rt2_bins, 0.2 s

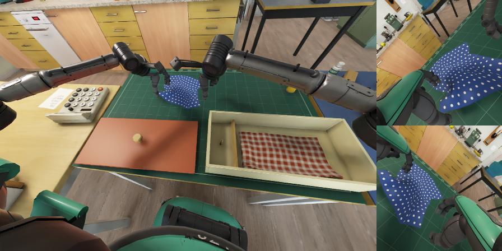R 581 92 70, -2 0 -100, 97 25 -2, 44, tips 15 17 124, 24 76 125, 6 76 125, -10 40 66, -21 39 60. L 600 295 40, -1 1 -100, -99 13 1, 76, tips 15 -1 124, 23 -92 125, 7 -93 125, -10 -40 66, -22 -39 60. Base. Camera 187 23 422, 52 21 -83, 27 -96 -7

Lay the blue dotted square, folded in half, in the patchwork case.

0 128 128 128 128 128 128 137 128 128 128 128 128 128 128 128 128 128 128 128 128 128 128 128 128 120 128 128 128 53 128 128 128 128 128 128 128 128 128 128 128 128 128 128 128 128 128 128
